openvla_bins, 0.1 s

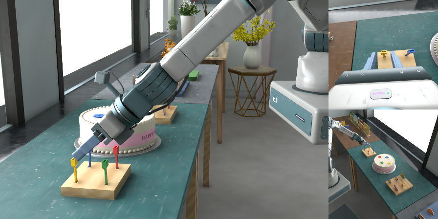R -177 89 947, -72 63 29, 17 -25 95, 42. Camera 429, 0 -97 -26

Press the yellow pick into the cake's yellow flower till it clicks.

123 133 131 128 128 128 98
